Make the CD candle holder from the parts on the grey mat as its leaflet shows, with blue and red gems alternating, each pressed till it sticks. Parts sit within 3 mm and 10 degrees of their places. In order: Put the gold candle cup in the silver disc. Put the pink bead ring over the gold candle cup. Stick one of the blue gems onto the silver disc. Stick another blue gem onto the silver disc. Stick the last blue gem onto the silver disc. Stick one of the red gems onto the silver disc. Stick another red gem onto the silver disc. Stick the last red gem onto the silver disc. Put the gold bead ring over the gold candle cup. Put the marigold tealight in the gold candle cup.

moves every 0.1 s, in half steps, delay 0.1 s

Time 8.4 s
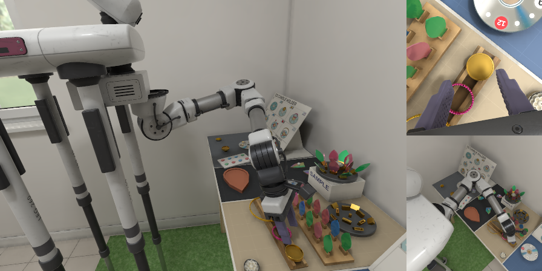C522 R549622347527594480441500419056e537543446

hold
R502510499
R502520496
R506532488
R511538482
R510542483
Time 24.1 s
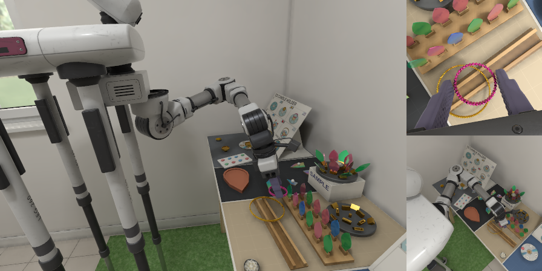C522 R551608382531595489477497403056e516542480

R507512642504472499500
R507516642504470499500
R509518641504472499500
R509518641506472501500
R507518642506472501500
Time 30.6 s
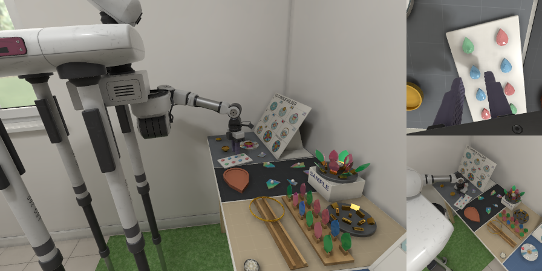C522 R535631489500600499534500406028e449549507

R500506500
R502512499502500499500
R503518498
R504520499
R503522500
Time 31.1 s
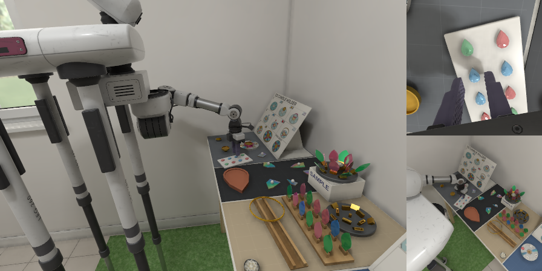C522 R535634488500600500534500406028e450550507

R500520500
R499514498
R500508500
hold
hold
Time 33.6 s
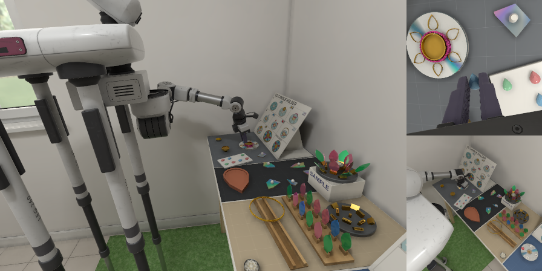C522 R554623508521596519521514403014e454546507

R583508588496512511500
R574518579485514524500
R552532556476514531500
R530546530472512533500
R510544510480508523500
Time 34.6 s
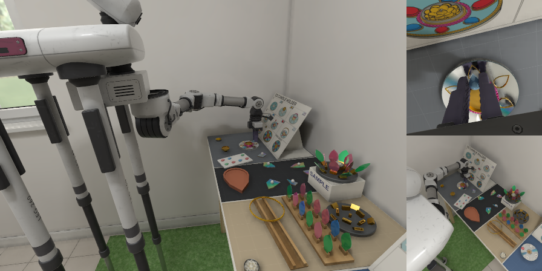C522 R571632525500600501506501400014e484558502

R503504500499500498500
R503510500
R503518500
R503522500
R502520499
R502512499
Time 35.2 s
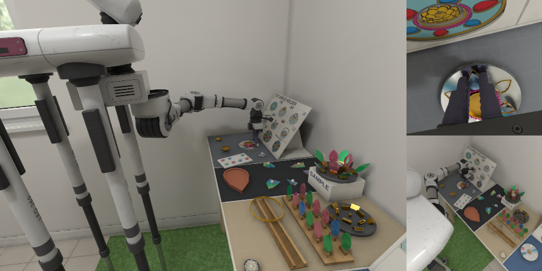C522 R571635525500600500506500400014e485560501

hold
R500502500
hold
hold
R500502500500500500510
R500502500500500500509
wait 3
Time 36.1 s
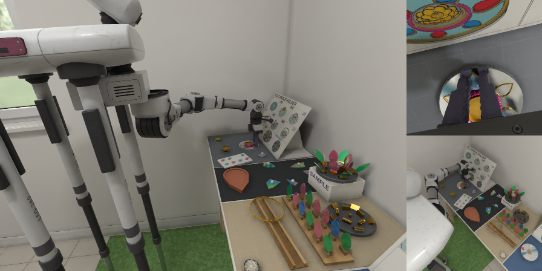C522 R571636525501600500506500400018e485561501

hold
hold
hold
R500494500
R500488500498500501488
R500486500
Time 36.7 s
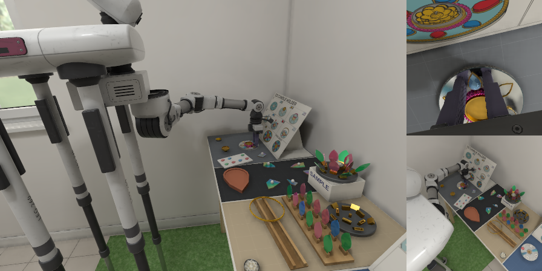C522 R571635525500600500506500400023e485560501

R500488500
hold
hold
R499500498
R499500498500500500489
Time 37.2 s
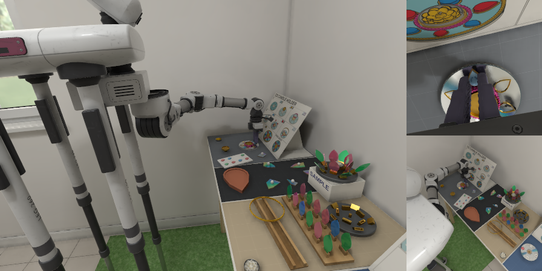C522 R571634525500600499506499400011e485559501

hold
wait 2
R500504500
R500512500
R500516500
hold
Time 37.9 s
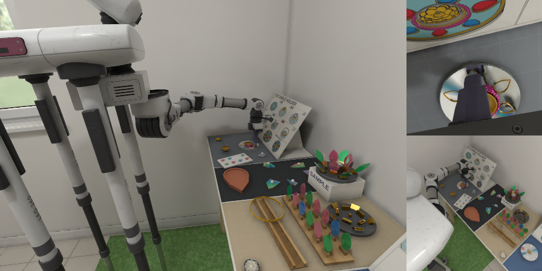C522 R571635525500600499506499400000e485560501

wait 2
R500508500
R500506500
R500504500
R500498500
R500490500502500499500
R500468500505498496500
R499450498510494490527
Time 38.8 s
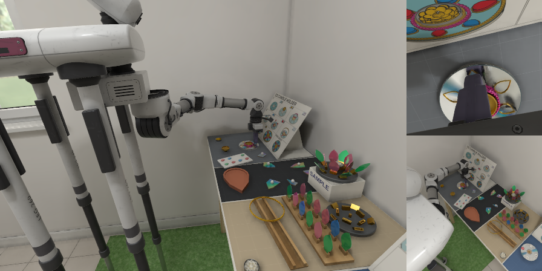C522 R571634525500600500506500400000e484558502

R491448484519490476500
R483460468530490463500
R470470450532488459500
R454480422518488471500e404472512
R438492397502488486500
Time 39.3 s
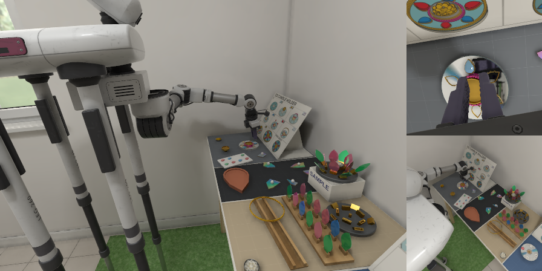C522 R566624518523595521517517403027e462548507

R429498386494488495500
R423500385488488501500
R421502384481488514500
R423506390474488525500
R436522408470488533500
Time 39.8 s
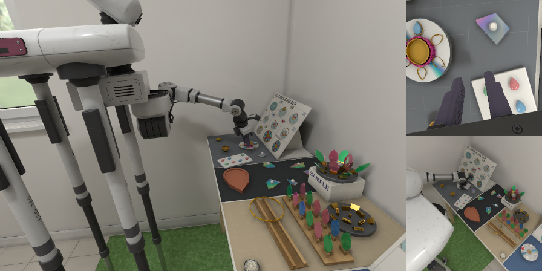C522 R548624490520597515527509404027e452545507

R451534432471488534500
R473538460479490526500
R488530484491494514500
R498516497
R500506500
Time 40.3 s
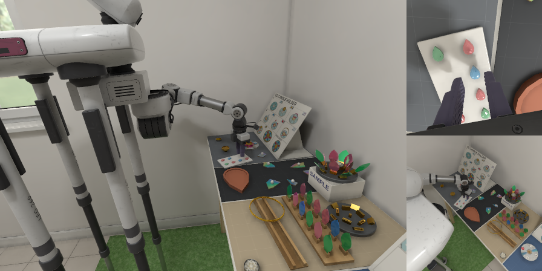C522 R539630478501600500534500406027e456548507

hold
hold
hold
R500506500
R500512500
R499520498
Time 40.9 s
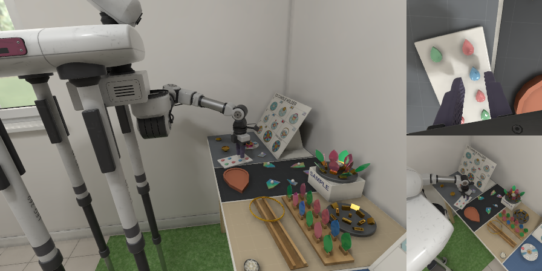C522 R539632478500600500534500406027e457549507

R499522498
R500522500
R500520500500502500500
R500514500
R500508500
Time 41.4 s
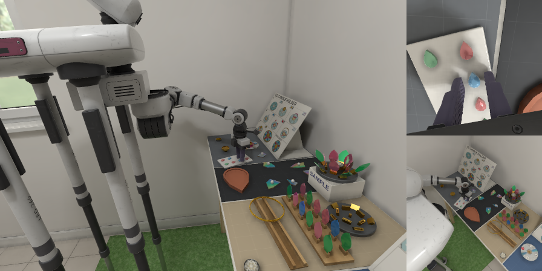C522 R539637478500600500533500406027e457552507

hold
R500502500
hold
hold
hold
R500500500500500500473
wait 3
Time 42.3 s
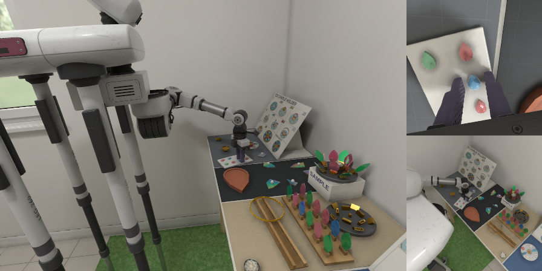C522 R539637478500600500533500406018e457552507

hold
hold
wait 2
R500494500
R500484500499496498500
R502464503502484496500
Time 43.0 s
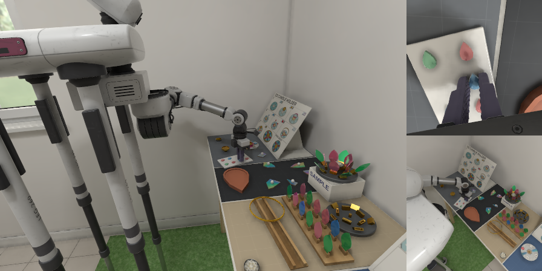C522 R539637478500600500533500406014e457552507

R504446509504468492500
R512440526510446477500
R520444550515428464500
R528460584516418461500
R536474611509416466500
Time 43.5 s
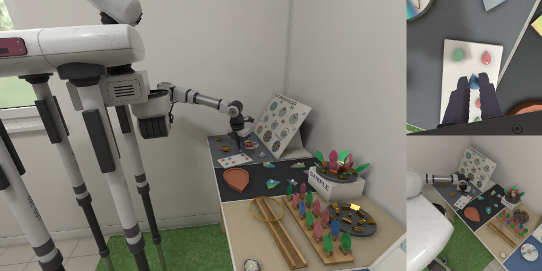C522 R543623487518597513573496432014e448545507

R539490631500416473500
R541498637493416478500
R537502640485418484500
R534506632481418492500
R524516612470420507500
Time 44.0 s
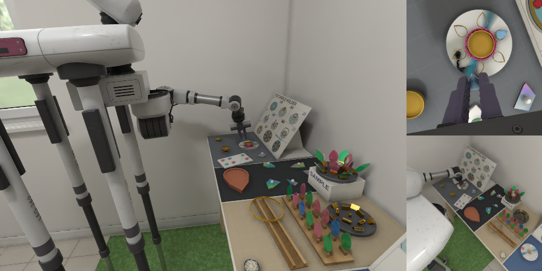C522 R552622521521596521598479498014e450552507

R518524584460426520500
R509534548461436522500
R504538522472446519500
R499536506484462512500
R500528500494476505500
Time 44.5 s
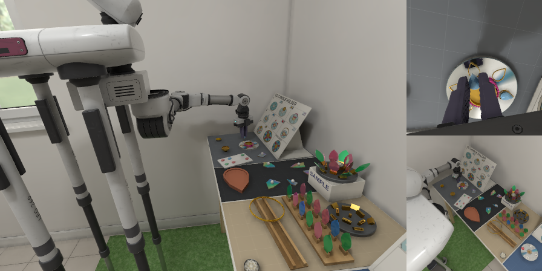C522 R555629533501600500586499551014e469559506

R499516498498490501500
R500506500
hold
hold
hold
R502506499
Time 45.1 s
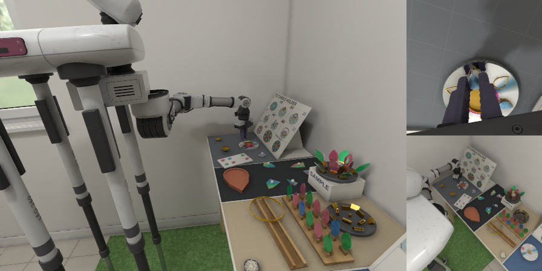C522 R555632533500600499584500555014e469560506

R502514499
R502522499
R500524500
R499520498
R499514498
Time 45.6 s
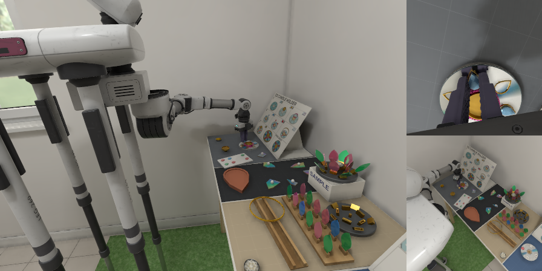C522 R555636533500600500584500555014e470562506

hold
hold
R502504499501500502510
R503504500501500502509
R503504500500500500500
hold
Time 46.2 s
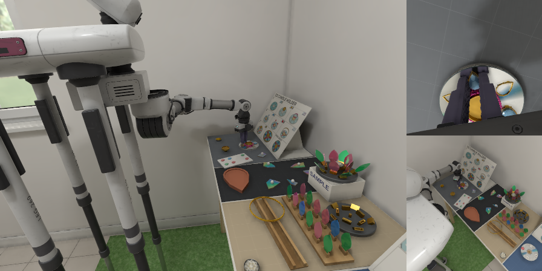C522 R555636533500600500584500555014e470562506

hold
R500502500
hold
hold
hold
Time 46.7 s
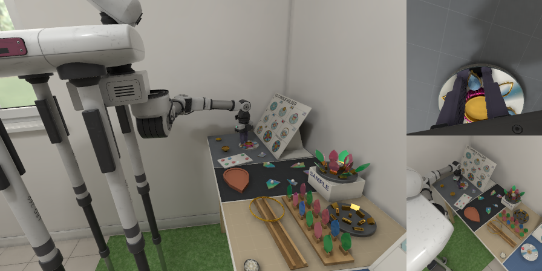C522 R555637533500600500584500555023e470563506

R500494500
R500488500500500500488
R500484500
R500486500
R500492500
hold
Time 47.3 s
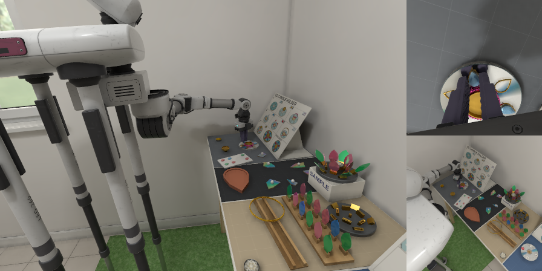C522 R555634533500600500584500555011e469561506

hold
R500500500500500500489
hold
hold
hold
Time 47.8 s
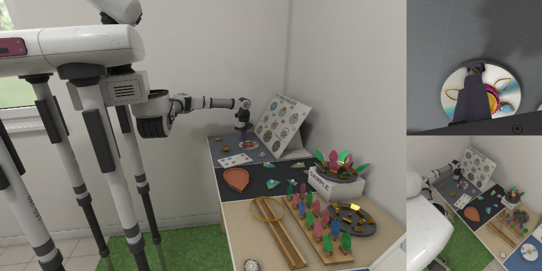C522 R555634533500600500584500555000e469561506

R500506500
R500514500
R500516500
R500510500
hold
hold
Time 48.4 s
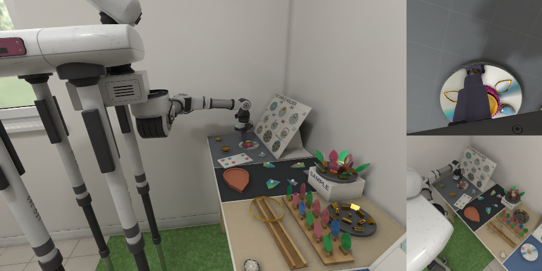C522 R555635533500600500584500555000e470562506

R500508500
R500506500
R500504500
R500502500
R500498500
R500488500500502500500
R500470500503514498500
R499452498511530494527
R496448491525550486500
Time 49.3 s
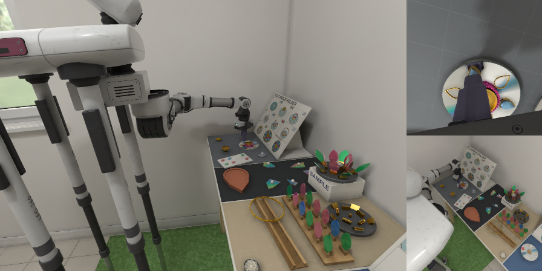C522 R555630533502600503588497546000e467559506

R489456476538566477500e409468508
R473470450542578479500e394472505
R458482424539582488500e399472498
R444490399528584504500e418464494
R432500383518586517500e438466491
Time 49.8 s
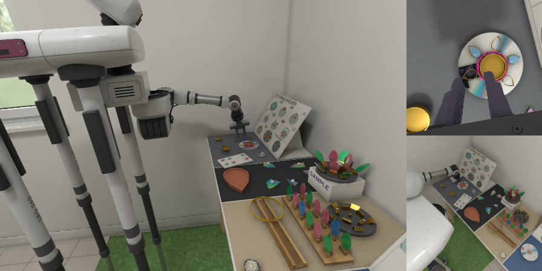C522 R547623518523594524596482480027e445550507

R427500377509586526500
R427502377503586530500
R431508389491582534500
R441516404480578540500
R457524432479566536500
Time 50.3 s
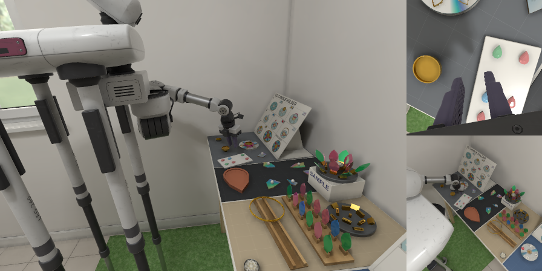C522 R529625490511599510561501421027e438542505

R474530459482556526500
R488530481489540516500
R495526494493524508500
R500514497497510502500
hold
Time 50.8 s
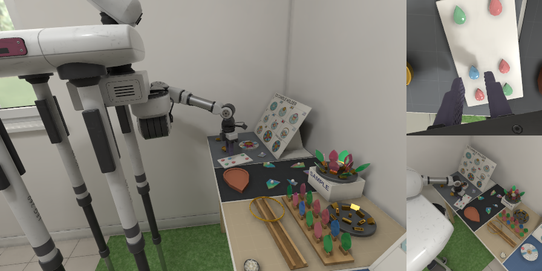C522 R526631485500600500533500406027e442545506

R500500500500500500500
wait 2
R501506502
R500512503
R498518501501500502500
R498522501
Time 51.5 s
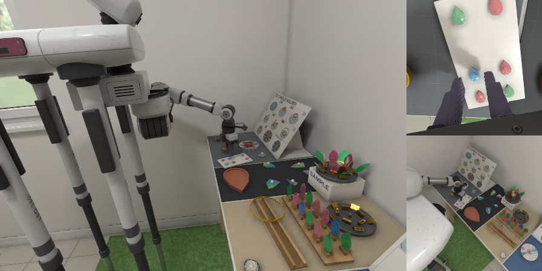C522 R526633485500600500533500406027e442546506

R500522500
R500520500
R502514499
R502508499
R500504500
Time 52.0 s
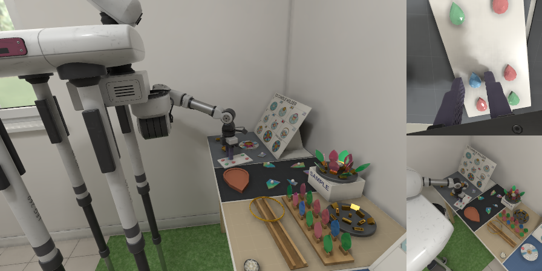C522 R526637485499600500533500406027e444548507

hold
hold
hold
R500500500500498500473
hold
hold
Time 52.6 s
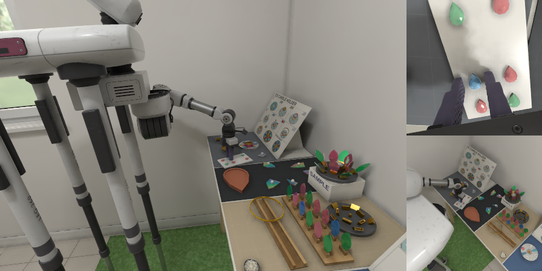C522 R526637485500600500534500406027e443548506

hold
hold
hold
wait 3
R500494500
R500486500499504498500e492498499
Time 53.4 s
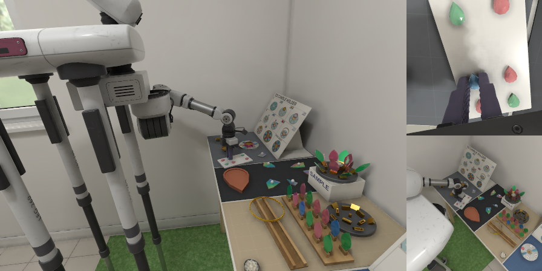C522 R526637485500600500534500406014e443548506

R501470502500518497500e490492497
R504458502503538498500
R510452510511562494500
R519456518517580490500
R530466530520590490500
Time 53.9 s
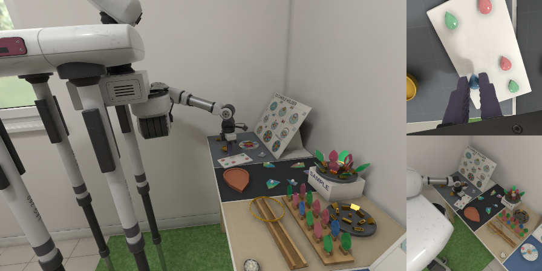C522 R527629486504600504503504400014e441543505

R540476540521594492500
R551486552519594498500
R559494558516594505500
R565498564516594511500e552510506
R570500567516596511500
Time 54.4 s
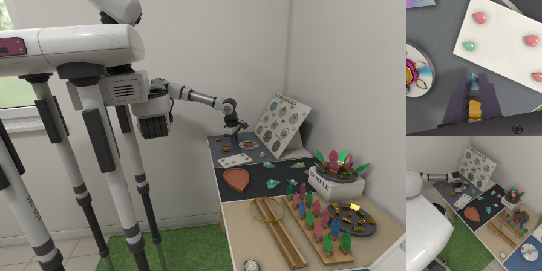C522 R539624498513598512431518430014e447541506

R569502566510596513500
R562506563505594516500
R549514548498592521500
R536520535492588523500
R520524520492576519500
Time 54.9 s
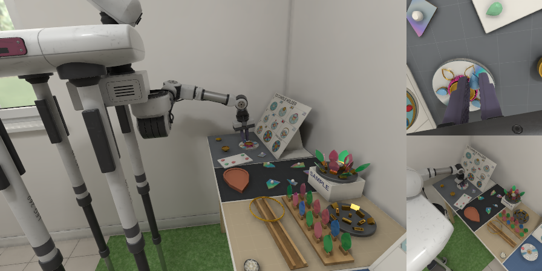C522 R554625513508599506400508503014e463547506

R508526511492562513500
R500526503496544508500
R500522500498530504500
R500514500500514500500
hold
